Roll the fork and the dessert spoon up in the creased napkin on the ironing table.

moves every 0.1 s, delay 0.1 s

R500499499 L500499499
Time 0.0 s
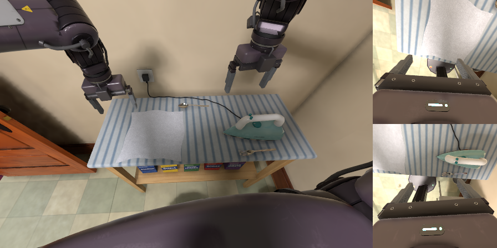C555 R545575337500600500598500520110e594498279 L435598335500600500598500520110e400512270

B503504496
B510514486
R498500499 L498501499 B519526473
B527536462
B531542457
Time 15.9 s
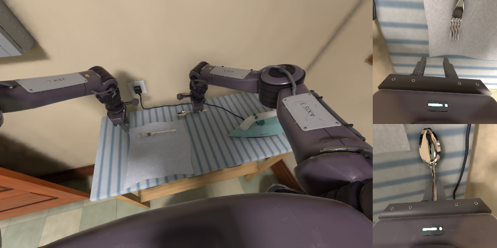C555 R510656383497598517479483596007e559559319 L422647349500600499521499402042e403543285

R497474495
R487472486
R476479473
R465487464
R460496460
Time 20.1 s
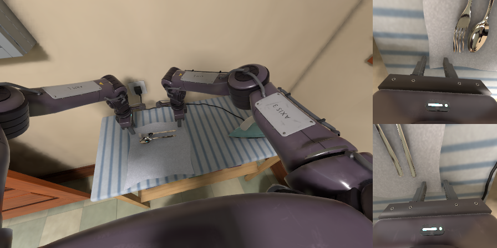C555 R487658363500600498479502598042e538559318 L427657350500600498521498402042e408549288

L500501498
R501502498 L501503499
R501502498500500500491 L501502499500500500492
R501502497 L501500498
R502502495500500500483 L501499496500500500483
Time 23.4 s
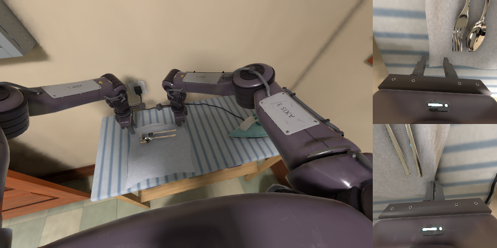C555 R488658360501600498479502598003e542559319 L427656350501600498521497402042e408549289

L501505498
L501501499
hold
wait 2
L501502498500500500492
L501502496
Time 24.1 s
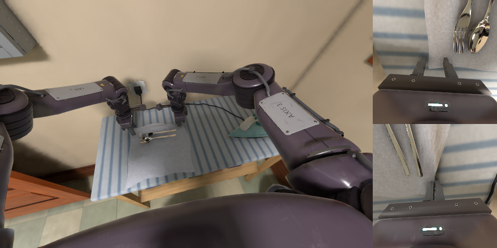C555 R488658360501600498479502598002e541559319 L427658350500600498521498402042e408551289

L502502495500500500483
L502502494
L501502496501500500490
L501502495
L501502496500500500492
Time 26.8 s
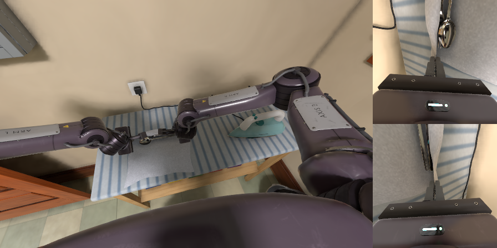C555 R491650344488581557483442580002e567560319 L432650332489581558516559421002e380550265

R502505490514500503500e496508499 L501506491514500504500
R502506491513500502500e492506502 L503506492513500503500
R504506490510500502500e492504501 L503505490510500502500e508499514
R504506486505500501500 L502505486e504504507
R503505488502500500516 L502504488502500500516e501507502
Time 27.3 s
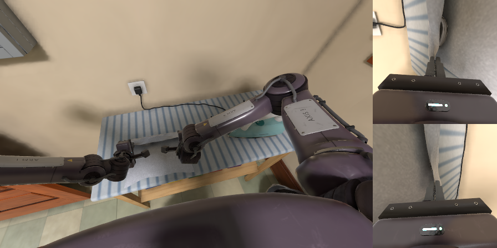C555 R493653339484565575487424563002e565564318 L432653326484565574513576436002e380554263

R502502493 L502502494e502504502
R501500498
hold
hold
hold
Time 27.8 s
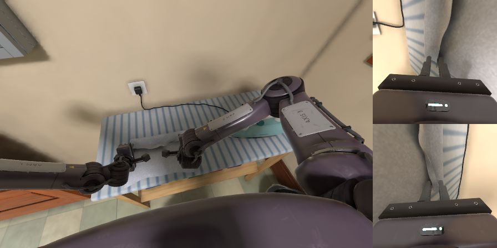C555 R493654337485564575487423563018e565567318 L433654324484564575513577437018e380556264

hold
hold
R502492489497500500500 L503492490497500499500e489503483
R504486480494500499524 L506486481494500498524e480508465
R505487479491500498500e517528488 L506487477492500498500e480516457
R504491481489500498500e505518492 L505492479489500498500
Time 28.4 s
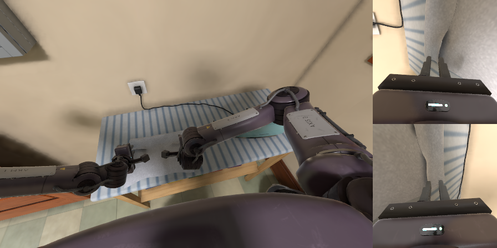C555 R494651332485568572486427566018e570572315 L434651320485568572514574434018e376556256

R502494482488500498500e495504500 L502496482488500498500
R503496482488500497500e487485509 L500497482487500498500
R504497481485500496500e487473512 L503497479484500497500
R505497476481500496500e493473509 L503498475480500496500e506495517
R505497473479500495500e497475506 L504498472478500496500e507489522
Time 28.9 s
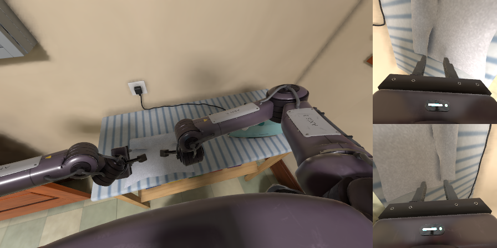C555 R496648321489586550482449584042e568571316 L436648308490585551518552416042e373563247

R506498469475501495500e498474505 L505498468474500496500e507487521
R506500464470501494500e499472505 L506500463470500495500e507488519
R506505465475500495500e497475504 L506505463475500495500e507489514
R505513469484499497500e493485503 L506513468484500497500e504495509
R504517475491500499500e493496501 L506518475492500499500
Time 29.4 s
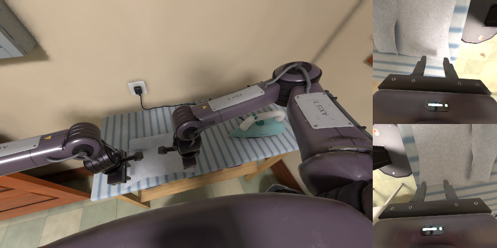C555 R499649304499600508480492598042e566557319 L438649290498600509520509402042e375557255

R504517482496500499500 L504518481496500500500
R503512489498500500500 L503512490
R502505496 L502504496
hold
hold
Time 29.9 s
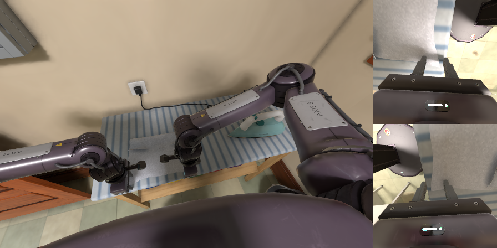C555 R500656297500600502480498598042e564558320 L439656284499600503520503402042e377560257

hold
hold
R500500499
L500500500
R500500499
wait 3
R501502500 L503502502499500499500
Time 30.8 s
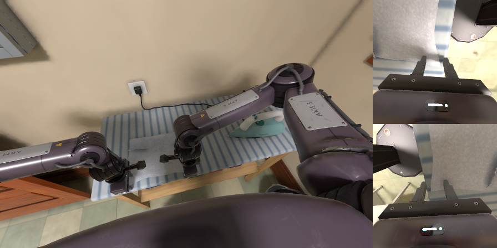C555 R500656298499600502480498598042e564558319 L439656284499600503520503402042e376560257

R500507501 L505505506
R500508501 L505504505499500500500
R501505501 L503500502
R501503499 L501499500
R501503499 L500501499
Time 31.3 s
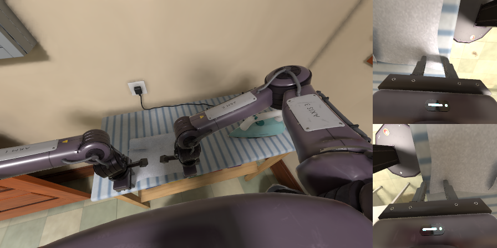C555 R499659298499600502480498598042e563560319 L440658286500600501520501402042e378560259

hold
R501502499500500500491 L501501500500500500491
R501502500 L501500501
R501502502500500500483 L500499502500500500483
R500502503 L500499503
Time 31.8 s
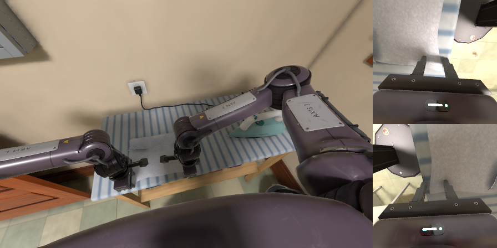C555 R499659298500600502480498598042e563560320 L440658286500600501521501402042e378561259

R500502503499500500490 L500499503500500500490
R501502501499500500490 L500500503500500500490
R500503502500500500490 L500501502501500500490
R500503504500500500490 L500502503500500500490
R500502505500500500490 L499502504500500500468
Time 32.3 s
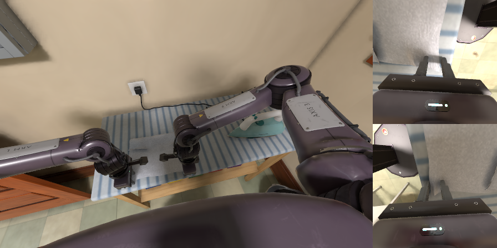C555 R499659301500600502480498598022e563560320 L440659289500600502520502402032e378561260

R501502502499500500492 L499503503
R501503503500500500493 L500502501
R501503503500500500493
R501502503500500500492
R501502503500500500492
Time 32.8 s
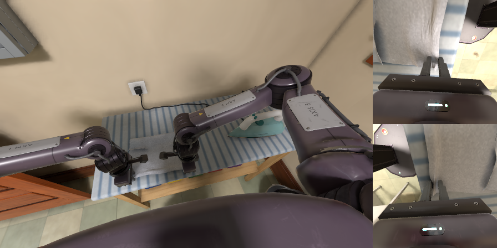C555 R499659302500600502479498598016e563560320 L440659290500600502520502402018e378561261

R501503502500500500492
hold
R502503498500500500495
hold
hold
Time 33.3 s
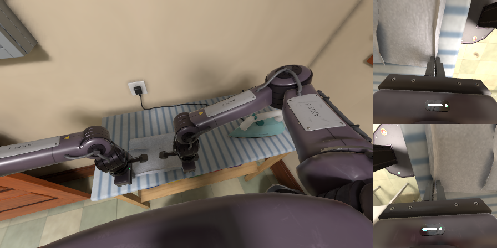C555 R498658303499600502479498598007e563559320 L440658291500600503521503402002e378561260

L499503497499500501500
hold
hold
hold
R501499499498500499500 L499499497498500500500
R501494501 L499494499
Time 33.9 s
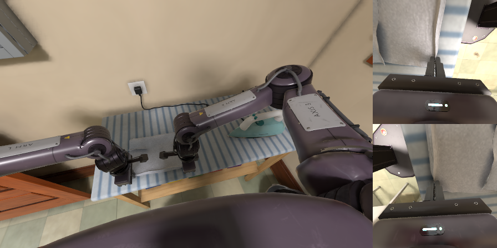C555 R498658302499600502479498598002e563559320 L440658291500600503521503402002e378561260

R500484506 L498484505
R499475512499500500500 L498475511
R497469521e499470501 L496470520e504477509
R496469532e496465500 L494470530e507469515
R493475545e493473500 L491476543e512471517
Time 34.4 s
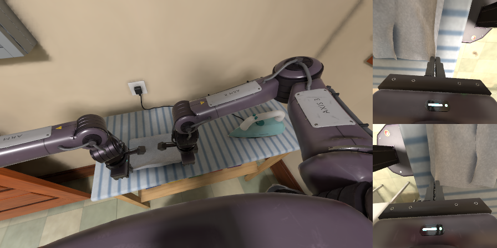C555 R497649308499600500479500598002e564552320 L438649296500600501521501402002e378555261

R491483554e488479500 L489483552
R490493558e481486501 L488492555e521486524
R491502557 L488502554e524491527
R492510552 L489510551
R493517547 L490516546
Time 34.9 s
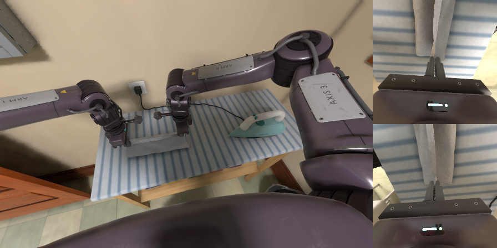C555 R492641333500600499479501598002e557541320 L433641320500600500521500402002e387543272

R495523537 L492522534500500501500
R497525527 L494525525
R499525518 L495524517
R500522512501500499518 L496521510501500501518
R501513506 L498513504
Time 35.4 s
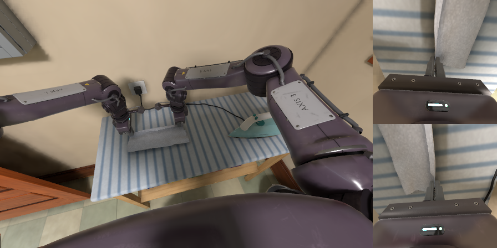C555 R488653355499600499479501598002e545550319 L429652341500600500521500402002e398550282

hold
R503501498501501500500
hold
hold
hold
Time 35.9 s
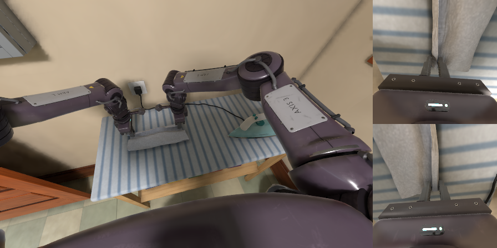C555 R488656357500600500480500598020e544552319 L428656343500600501521501402020e399552283

R500500499
hold
hold
hold
hold
R499499510 L498498509
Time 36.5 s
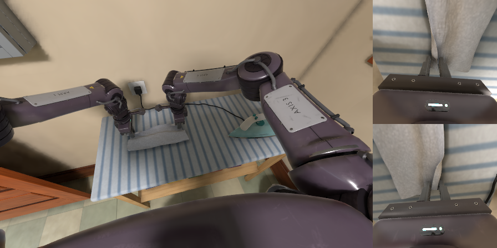C555 R488656357500600500480500598020e543552319 L428656343500600501521501402020e399552283

R497495519500500500540 L496494518500500500540
R498483513500500500540 L497483512500500500540
R502472499500500500540 L500473499500500500540
R508476478500500500540 L506476478500500500540
R513488459500500500540 L512488461500500500540
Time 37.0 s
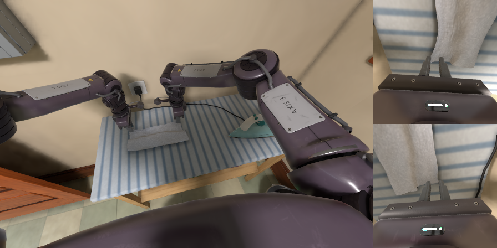C555 R487650362500600500480500598021e541549318 L427649347500600500521500402020e401549283

R514499455500500500540 L512500457500500500540
R511506462500500500540 L510507464500500500540
R507516476500500500540 L506516479499500500540
R503520491 L502519492499500500531
R501514498 L501513498
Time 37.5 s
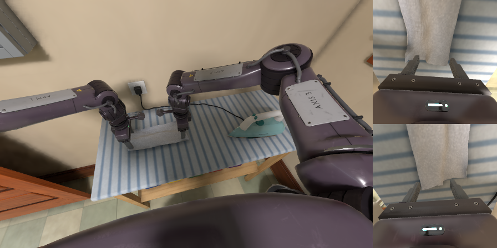C555 R492650344500600501480499598081e555549321 L432650331500600501520501402083e391550277

R501504499 L501504499
hold
hold
hold
hold
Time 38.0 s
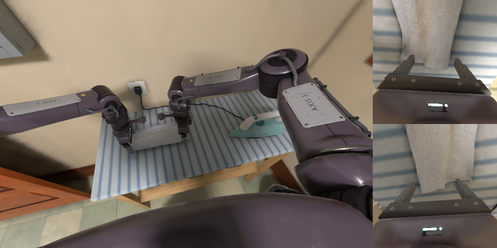C555 R493654343500600500480500598100e555550320 L432653330500600500520500402100e391551277

R501504499 L500504500
R501512498 L500510499
R501513497 L500508499
L501500499
R500498499
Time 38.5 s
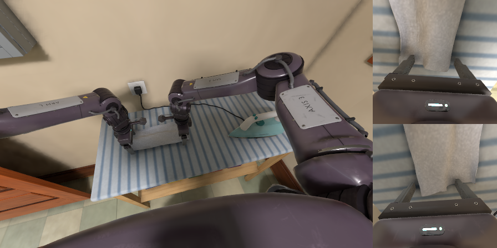C555 R493658342500600500480500598100e554553320 L432656330500600500521500402100e392553277

R501498499 L501500499
R501500499 L500502499
R501502499 L500502499
R501501498500500500460 L501501498500500500460
R501500497500500500460 L501500497500500500460
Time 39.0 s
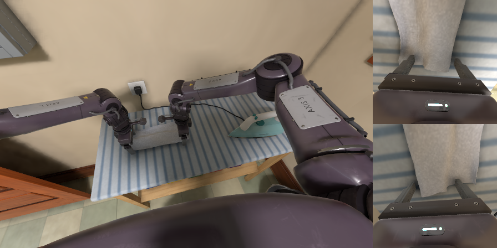C555 R493658343500600500480500598100e554553320 L432657330500600500521500402100e392553277

R501499496500500500460 L501499496500500500460
R501499496 L502499496
R502499496500500500460 L502499496
R502500497500500500460 L501499496
R501500497500500500460 L501499496
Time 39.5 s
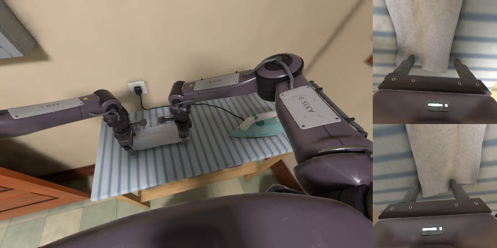C555 R493658341500600500480500598069e555553320 L432657328500600500520500402100e391553277

R501500496500500500490 L501499496501500500460
R502501496500500500490 L501499496501500500460
R502501496500500500490 L501499495500500500460
R502501496499500500490 L502500496500500500490
R502502497499500500490 L501500498500500500460
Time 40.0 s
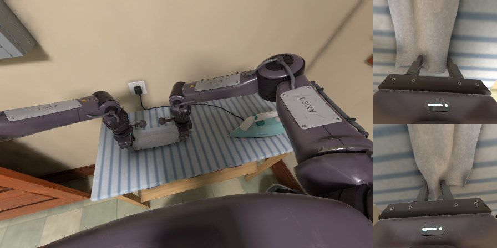C555 R493658340500600501480499598029e556553320 L432657327500600501521501402055e390553276

R501501499500500500490 L500500499500500500490
R501501498500500500490 L500500500500500500490
R501500498499500500490 L501500499500500500490
R502500498499500500490 L501500499500500500490
R501500498500500500491 L501500499500500500490
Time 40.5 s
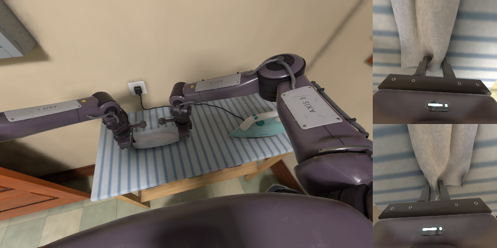C555 R493658340500600500480500598019e556553320 L432657326500600501521501402034e390554276

R501500498500500500495 L501500499500500500490
L501500499500500500490
R501500499 L501500499500500500490
L501500499500500500490
L501500499500500500490
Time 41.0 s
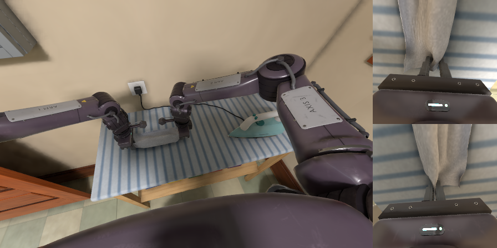C555 R493658340500600500480500598005e556553320 L432658327500600501521500402022e390554276

hold
R501500499500500500490 L501500499500500501494
L500500499500500501494
L500500498500500500494
hold
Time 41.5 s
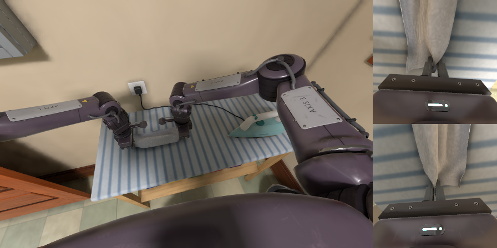C555 R493658340500600500480500598005e556553320 L433657327500600501521501402012e390554276

hold
hold
hold
hold
hold
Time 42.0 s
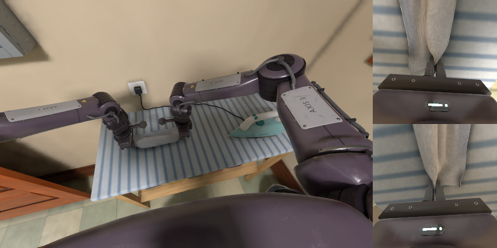C555 R493658340500600500480500598005e556553320 L433657326500600501521501402005e390554276

hold
hold
R501493498 L502493499
R501484497 L502483498
R501473495 L502471495
R502464492 L503463491
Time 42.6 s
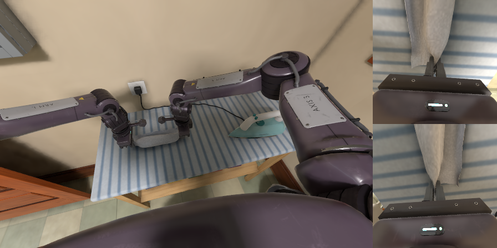C555 R494654339500600500480500598005e557552320 L433653326500600501521501402004e390552275

R502460490 L503459491e497477495
R501462492e502474498 L502463495e501472497
R500480506e492478498 L499484509e507485506
R497500520e484493500 L496507523
R494515529 L494520529
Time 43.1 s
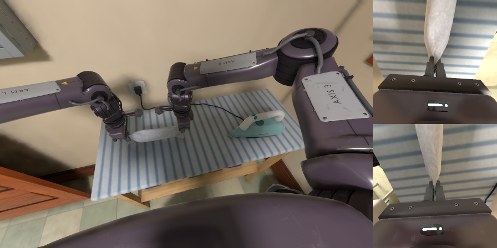C555 R493638339500600500480500598004e559540320 L433638327500600501521501402004e388542274

R494522530 L494523529
R495524528 L495523527
R495522525502500500500 L495521524
R497519520505500501500 L497518519505500501500
R498517513509500502500 L498515512510500502500
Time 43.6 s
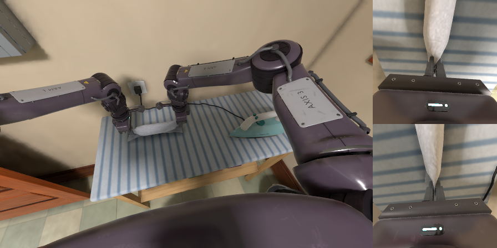C555 R490648353500600500480500598004e549546319 L430649340500600500521500402004e397548281

R501512502516500503500 L499510500517500504500
R503506492523500504500 L501505491522500505500
R503502487524500505500 L503502488524500505500
R502502488522500505526 L504502489522500504526
R501501494513500503500 L503502493513500502500
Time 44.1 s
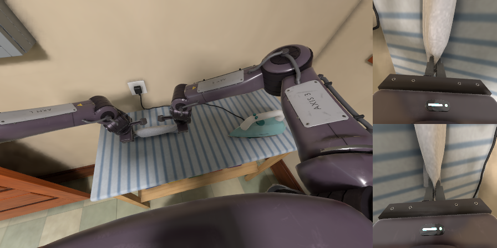C555 R490655354493593535481464592004e556549320 L430655341492593536519536409004e388551274

hold
R501500501
hold
hold
hold
R501500499 L501499499
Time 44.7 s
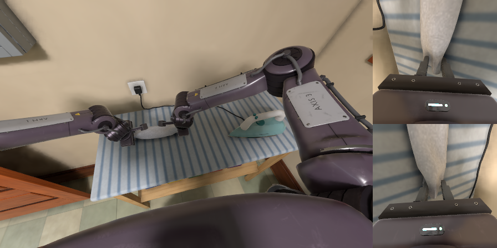C555 R490655353492591542482458589030e558549320 L430655340491590542519543412030e385553271

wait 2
R502487493 L502487493
R504474487500500501530 L503474487500500500530
R507465484499499501500 L501465482499500499500
R511463482496499501500 L499462479496501497500e488482482
R516461482489498503500 L494460477492502493500e485479475
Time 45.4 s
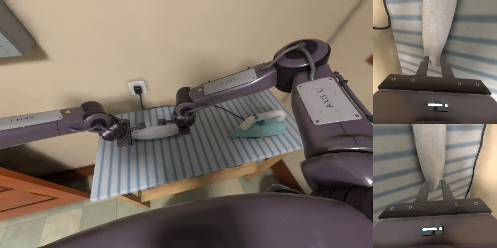C555 R492646348491591541481458589037e563544319 L431646335492591542519542411030e382549266

R520461483484497505500 L490461476488503489500
R519467485485498505500 L490467478488503490500
R515475488489498504500 L492475484490502492500
R509487493494499502500 L496487491
hold
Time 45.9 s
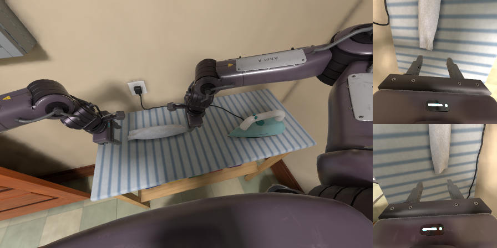C555 R501628340482597519480477595060e581536313 L426628324508596525520523405060e374541252

R500499500499500500500 L500499500
hold
hold
L501499498500500500500
hold
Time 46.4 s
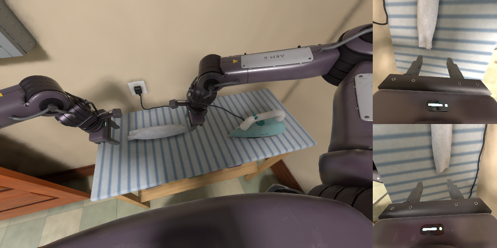C555 R501626340482597517480480596060e583536312 L426627324509597524520521404060e374541251

hold
hold
hold
R501500499
hold
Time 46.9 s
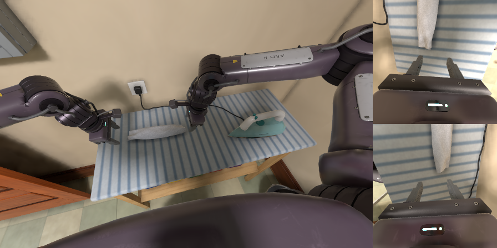C555 R501626340482597517480479596060e583536313 L426627324509597523520521404060e374541251

hold
hold
hold
